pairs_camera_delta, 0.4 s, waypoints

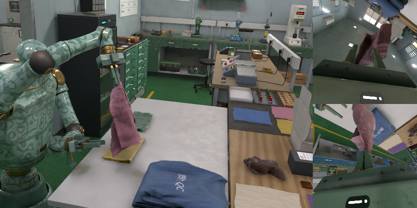R -165 -92 1293, 29 95 -10, 78 -18 60, 2. L -247 173 1341, 97 -8 -23, 23 -8 97, 42. Base. Camera 1599, 5 -94 -34

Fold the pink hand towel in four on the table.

R: position x=+1 y=-4 z=+8 rotation rx=-0.4 ry=+4.6 rz=+1.4 grip=-2 | L: position x=+3 y=+5 z=-7 rotation rx=-1.5 ry=-3.2 rz=-1.6 | base forward=+0 left=+0 turn_left=+0.0
